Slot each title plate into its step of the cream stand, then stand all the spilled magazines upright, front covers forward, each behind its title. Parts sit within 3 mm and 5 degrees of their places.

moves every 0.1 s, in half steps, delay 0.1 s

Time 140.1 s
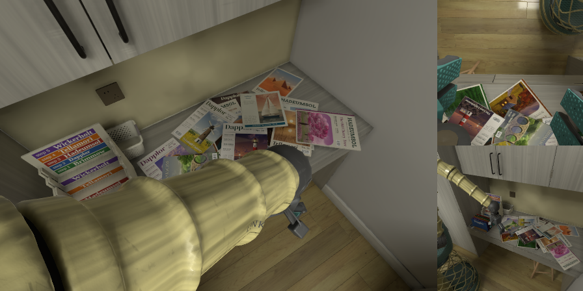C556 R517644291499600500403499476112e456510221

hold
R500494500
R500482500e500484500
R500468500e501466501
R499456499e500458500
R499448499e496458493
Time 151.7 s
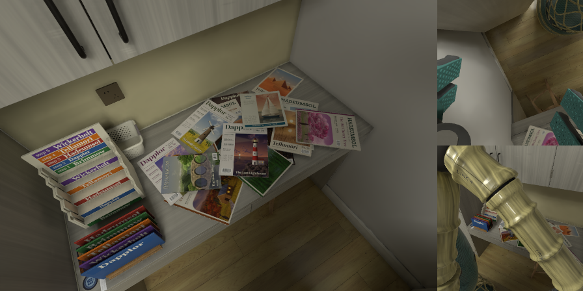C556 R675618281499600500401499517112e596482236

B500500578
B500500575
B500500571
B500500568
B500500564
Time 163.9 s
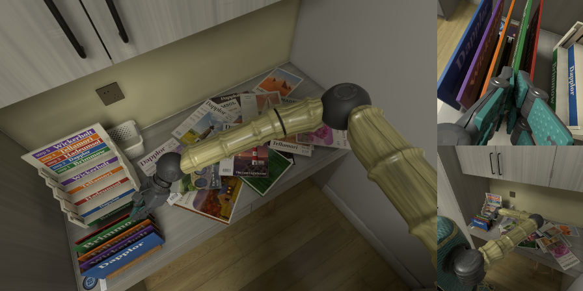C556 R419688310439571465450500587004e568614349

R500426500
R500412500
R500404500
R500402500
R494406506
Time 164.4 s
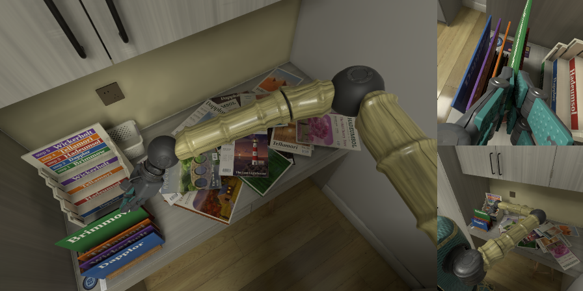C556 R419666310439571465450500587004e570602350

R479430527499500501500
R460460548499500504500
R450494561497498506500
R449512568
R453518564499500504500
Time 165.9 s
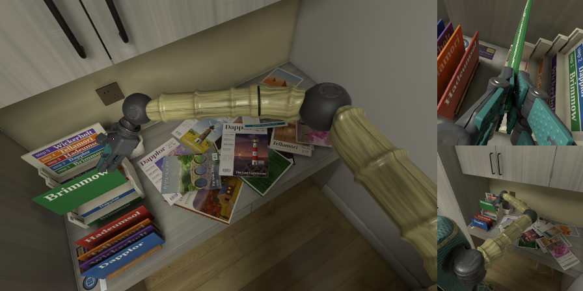C556 R399658338437568463449500586004e554611346

R503512500499500504500
R506524500497498506500
R507538501497498506500
R506544503499500507500
R504540501
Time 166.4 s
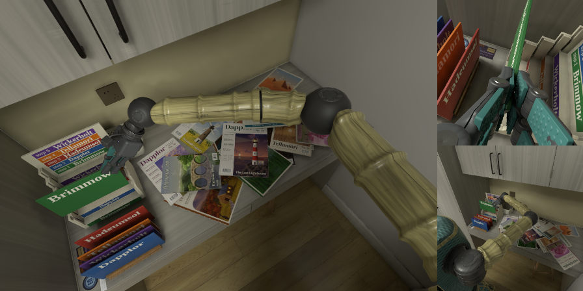C556 R400663339436566461448499585004e556616346

R503526503
R503514506
R503506508
R504500510
R503500508
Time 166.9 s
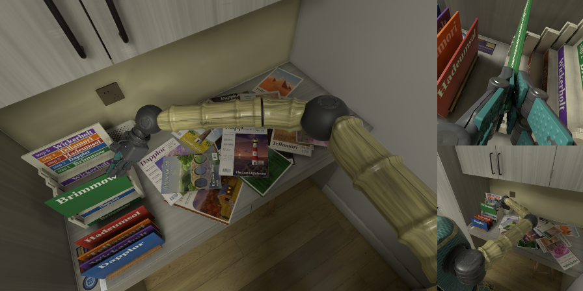C556 R401670340434565461448498586004e557621346

R499500504501500499500
R494500500504500496500
R494500497506500494500
R494500497506500494500
R496500499506500494500
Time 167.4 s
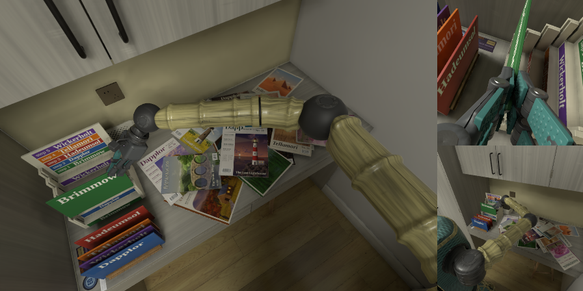C556 R400670340437567462448500585004e555619345

R496500499504500496500
R497500500504502499500
R499500501503504500500
R500498503503506500500
hold
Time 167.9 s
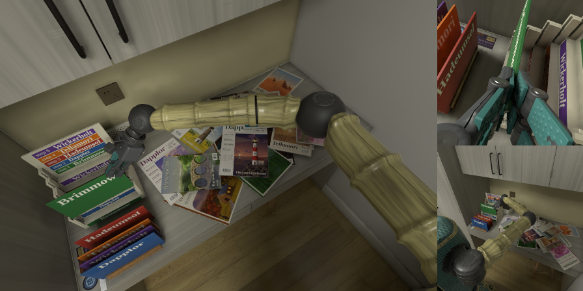C556 R399670340438570464449500586004e553617345

R501498501503502500500
hold
hold
R500500503
R500504503
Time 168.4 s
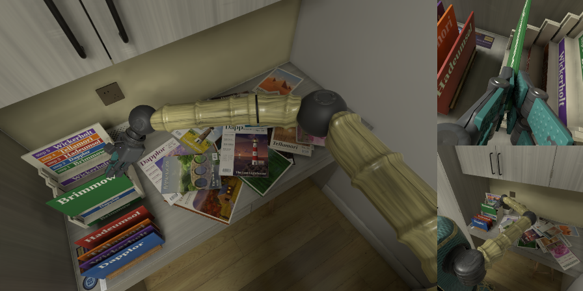C556 R399670340438570466451499587004e554616345

R501508501
R501512501
R500512503
R500512503
R499512501
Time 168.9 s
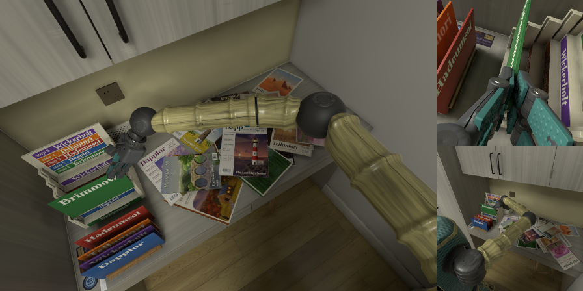C556 R399673340438570465451500587004e553617345

R499512501
R500510500
R500510500501500501500
R500512500
R499512499500498500500
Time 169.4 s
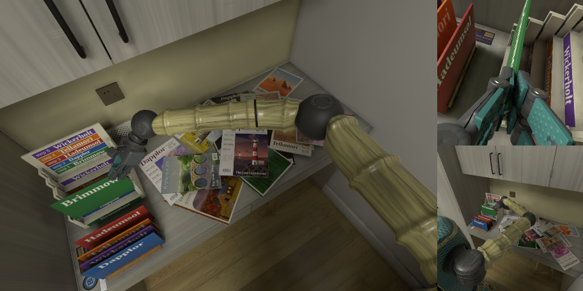C556 R399676340438570466451500587004e553619345

R499512499
R497510497
R497510497
R499510499
R499510499
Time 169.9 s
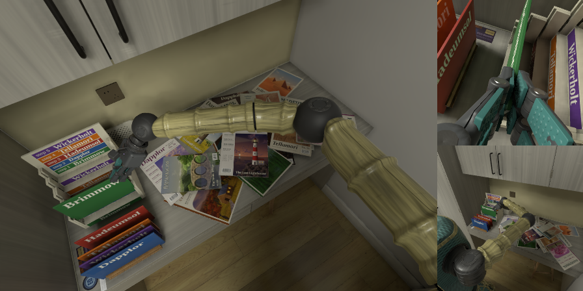C556 R399679339438571465451500587004e552620344

R499510499499498501500
R500510500
R500510500
R499510499
R499512499
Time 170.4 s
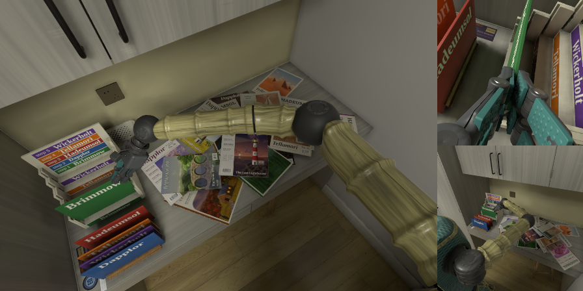C556 R399682339439570464450500587004e552623344

R499512499
R499512499
R499510499
R500510500
R500510500
